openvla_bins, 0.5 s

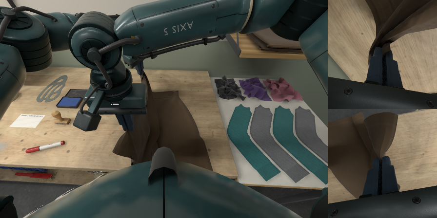R -92 43 344, 0 66 75, -100 1 -1, 3. L -111 -177 630, -1 48 87, -65 66 -37, 3. Base. Head 0 49. Camera 1184, 0 -65 -76

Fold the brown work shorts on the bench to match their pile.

128 128 128 128 128 128 0 128 128 128 128 128 128 0 128 128 128 128 128
